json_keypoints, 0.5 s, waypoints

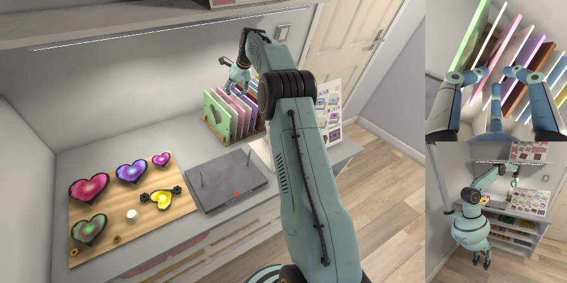R 697 -265 1075, 31 1 -95, 7 -100 1, 30, tips 0 -23 147, 20 12 147, -20 11 147. Base. Head -27 46. Camera 42 174 1562, 62 -31 -72, -45 -89 0
{"arm": {"points": [659.0, -266.5, 1189.3, 695.1, -239.9, 1075.3, 698.5, -289.6, 1075.6], "thumb": [0.0, -23.0, 146.7], "index": [19.8, 11.5, 146.7], "middle": [-19.7, 11.4, 146.9]}, "base": [0.0, 0.0, 0.000], "head": [-0.469, 0.805]}

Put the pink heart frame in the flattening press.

{"arm": {"points": [668.9, -262.4, 1139.8, 705.0, -235.5, 1025.8, 707.3, -285.6, 1025.8], "thumb": [0.0, -23.4, 146.6], "index": [19.9, 11.5, 146.7], "middle": [-19.8, 11.5, 146.9]}, "base": [0.0, 0.2, 0.001]}
